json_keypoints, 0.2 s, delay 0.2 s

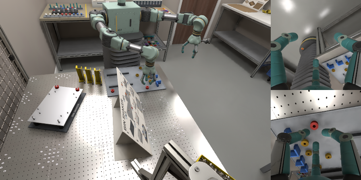R 580 10 60, -1 0 -100, -73 -68 0, 33, tips 0 -25 146, 21 12 146, -21 12 146. L 488 426 177, 0 1 -100, 97 -23 0, 94, tips 0 55 146, 47 -27 147, -47 -27 147. Base. Camera 1303 -429 767, -65 32 -69, 38 92 6
{"right": {"points": [581.1, 10.1, 179.8, 599.7, 28.4, 59.7, 560.6, -7.9, 59.9], "thumb": [0.0, -24.8, 146.5], "index": [21.5, 12.3, 146.4], "middle": [-21.3, 12.3, 146.2]}, "left": {"points": [487.1, 425.2, 297.3, 542.9, 412.9, 177.4, 432.2, 438.8, 177.2], "thumb": [0.0, 55.3, 146.5], "index": [47.3, -27.4, 146.5], "middle": [-47.1, -27.3, 146.7]}, "base": [0.0, 0.0, 0.000]}

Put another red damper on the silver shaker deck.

{"right": {"points": [596.0, 10.7, 172.1, 615.4, 30.0, 52.2, 576.6, -7.1, 52.0], "index": [21.6, 12.2, 146.4], "middle": [-21.8, 12.1, 146.1]}, "left": {"points": [486.9, 424.5, 297.6, 542.5, 412.4, 177.8, 432.2, 438.2, 177.5], "index": [47.9, -27.8, 146.5], "middle": [-46.8, -27.4, 145.9]}, "base": [-0.1, 0.0, 0.000]}
